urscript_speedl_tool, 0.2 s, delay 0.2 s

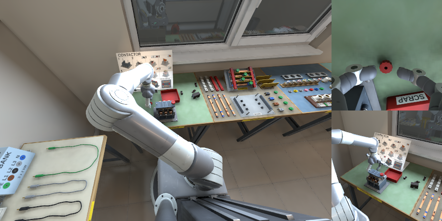R -120 677 539, 0 100 0, 11 0 99, 35, tips 0 -30 158, 30 125 157, 0 29 160, -30 124 157. Base. Head -3 56. Camera 702, 0 83 56, 100 0 0

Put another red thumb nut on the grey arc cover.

speedl(in_tool([-0.004, 0.001, 0.037, 0.00, 0.00, 0.00]), a=5)
rq_move(213)
set_thumb([0.000, 0.028, -0.001])
set_index([0.000, 0.000, 0.000])
set_middle([0.000, -0.043, -0.005])
set_ring([0.000, 0.000, 0.000])
set_base([0.000, 0.000, 0.00])
set_head([0.00, 0.00])
